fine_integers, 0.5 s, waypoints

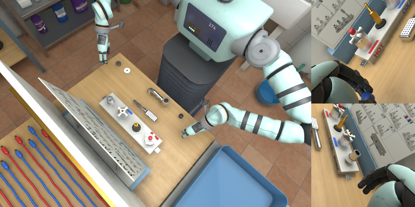R 406 -267 153, 0 1 -100, 81 59 1, 45, tips 13 10 105, 20 68 105, 5 68 105. L 363 252 71, 0 0 -100, -97 24 0, 10, tips 13 -28 104, 20 -48 105, 6 -52 105. Base. Camera 653 234 881, -32 -21 -92, -71 70 9
40575,-26716,15266,14174,28028,97,4489,1250,1046,10465,1991,6796,10519,546,6795,10539,36326,25221,7055,-19382,24718,7,989,1320,-2779,10387,1981,-4848,10462,576,-5208,10494,0,0,0

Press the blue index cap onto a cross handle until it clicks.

40654,-27040,15300,14272,27995,67,4550,1254,998,10465,1989,6848,10519,465,6792,10539,42040,15051,10842,-17179,26268,9,0,1381,-4101,9993,1881,-4248,10262,469,-4417,10202,-2,0,2
